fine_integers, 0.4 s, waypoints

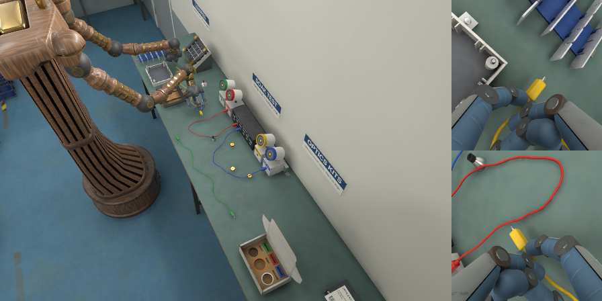R 692 -193 52, 1 -59 -81, 0 81 -59, 0, tips 0 19 152, 11 0 176, 0 -24 109, -10 0 175. L 710 406 52, 0 52 -86, 0 86 52, 0, tips 0 -19 150, 11 0 175, 0 25 108, -10 -1 175. Base. Camera 208 -1699 1688, 24 54 -80, 90 -43 -2
69227,-19313,5200,-99,29797,-9674,0,0,1890,15244,1057,-9,17556,-2,-2364,10885,-1030,26,17470,70962,40553,5159,69,30222,8441,0,0,-1867,14991,1050,-32,17462,1,2482,10836,-1049,-144,17490,0,0,0

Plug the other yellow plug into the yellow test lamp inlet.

69499,-21173,12887,-2871,29135,-9342,0,0,2394,14644,241,-4,17042,-2,-2573,11345,-154,17,16904,71105,36339,12828,2861,29536,8327,0,0,-2365,14408,300,-64,16969,2,2555,11290,-129,-165,16925,-3,3,-2
